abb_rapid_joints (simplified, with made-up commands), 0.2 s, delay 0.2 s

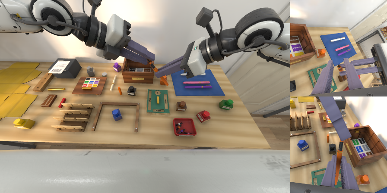R joints 86 57 -77 125 -88 54 4, 441 -58 182, 30 64 -70, 91 -42 0, 12. L joints 118 46 -110 117 -70 28 54, 466 -11 228, 29 -75 -60, -31 -66 68, 29. Torso joints 296. Base. Head 0 56. Camera 141 0 453, 56 0 -83, 0 -100 0
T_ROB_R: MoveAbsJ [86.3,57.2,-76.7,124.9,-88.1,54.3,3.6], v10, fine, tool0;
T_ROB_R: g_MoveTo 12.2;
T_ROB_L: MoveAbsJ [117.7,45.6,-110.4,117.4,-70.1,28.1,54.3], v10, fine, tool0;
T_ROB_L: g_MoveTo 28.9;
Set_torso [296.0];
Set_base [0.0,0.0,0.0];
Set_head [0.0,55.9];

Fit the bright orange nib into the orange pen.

T_ROB_R: MoveAbsJ [86.4,57.1,-76.7,125.0,-88.2,54.4,3.6], v10, fine, tool0;
T_ROB_R: g_MoveTo 0.2;
T_ROB_L: MoveAbsJ [117.8,47.6,-108.9,117.4,-67.7,30.5,51.8], v80, fine, tool0;
Set_base [-0.1,0.0,0.0];
Set_head [-0.1,55.9];
